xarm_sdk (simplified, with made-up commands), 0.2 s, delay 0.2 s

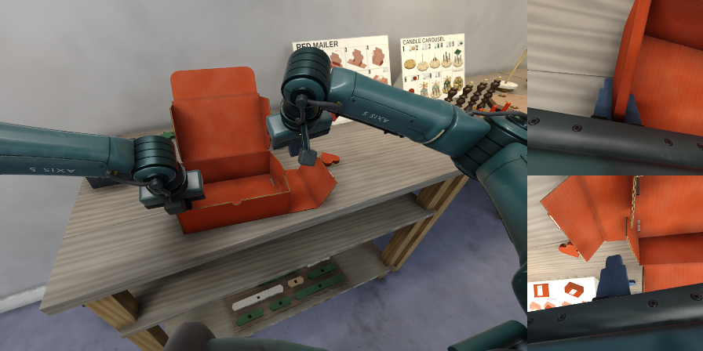R 498 -206 128, 44 -17 -88, 3 98 -18, 0. L 504 55 20, 42 -2 -91, -2 -100 1, 9. Base. Camera 109 -24 408, 74 -21 -64, -28 -96 0
right.set_servo_cartesian([497.6, -205.6, 128.1, -168.7, 26.2, -176.8])
right.set_gripper_position(0)
left.set_servo_cartesian([503.8, 54.9, 19.8, 179.6, -24.6, -1.1])
left.set_gripper_position(73)
base.move(0.0, 0.0, 0.0)

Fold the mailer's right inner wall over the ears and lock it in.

right.set_servo_cartesian([498.9, -225.6, 123.0, -178.2, 26.5, -181.0])
right.set_gripper_position(170)
left.set_servo_cartesian([505.1, 56.1, 8.7, 179.7, -25.5, -0.9])
left.set_gripper_position(69)
